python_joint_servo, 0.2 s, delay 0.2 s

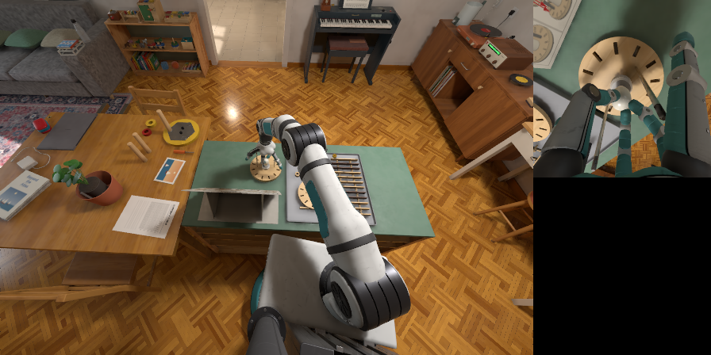R joints -30 74 58 0 48 35, 651 341 103, 0 0 -100, 100 -10 0, 21, tips 0 -19 146, 100 -32 140, 13 11 145, -6 19 146, -99 -32 140. Torso joints 865. Base. Camera 9 203 995, 50 10 -86, 20 -98 0
arm.servo_j([-0.520, 1.286, 1.006, 0.005, 0.843, 0.613])
arm.gripper.move(0.021)
arm.move_thumb(0.000, -0.019, 0.146)
arm.move_index(0.100, -0.032, 0.140)
arm.move_middle(0.013, 0.011, 0.145)
arm.move_ring(-0.006, 0.019, 0.146)
arm.move_little(-0.099, -0.032, 0.140)
torso.move(0.865)
base.move(0.000, 0.000, 0.000)

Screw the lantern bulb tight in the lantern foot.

arm.servo_j([-0.519, 1.291, 1.004, 0.005, 0.842, 0.879])
arm.gripper.move(0.001)
arm.move_thumb(0.000, -0.012, 0.142)
arm.move_index(0.096, -0.032, 0.141)
arm.move_middle(0.007, 0.010, 0.143)
arm.move_ring(-0.007, 0.009, 0.142)
arm.move_little(-0.093, -0.030, 0.143)
